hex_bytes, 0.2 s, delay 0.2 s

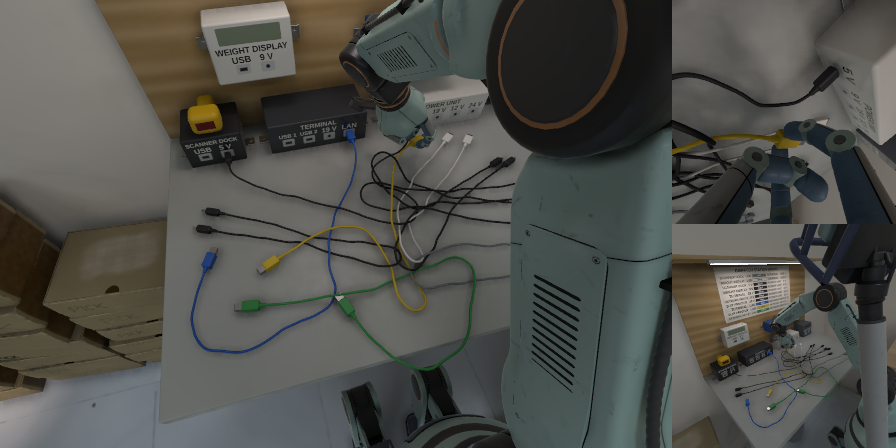R 163 464 524, 44 86 26, 73 -51 46, 21, tips 0 28 102, 13 1 145, -14 3 145. Base. Head -15 56. Camera 1371, 0 83 56, 100 0 0

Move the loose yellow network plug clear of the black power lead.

7898ED8C48117B487FF4E800800800800800800800800800800800800800800
